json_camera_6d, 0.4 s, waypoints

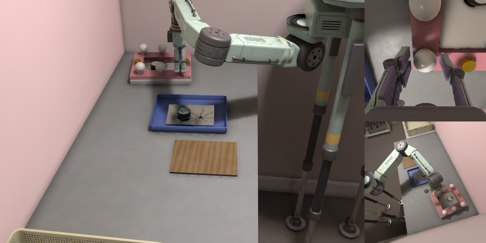R -8 -225 1700, 1 82 57, 1 -57 82, 50. Base. Camera 860, -2 -82 -57
{"arm": {"position": [-0.008, -0.225, 1.700], "rotation": [-1.000, 0.004, 0.017, 0.011, -0.567, 0.824], "gripper": 0.050}, "base": [0.000, 0.000, 0.000]}

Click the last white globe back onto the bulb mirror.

{"arm": {"position": [-0.009, -0.282, 1.660], "rotation": [-1.000, 0.000, 0.028, 0.023, -0.568, 0.822], "gripper": 0.050}, "base": [0.000, 0.000, 0.000]}
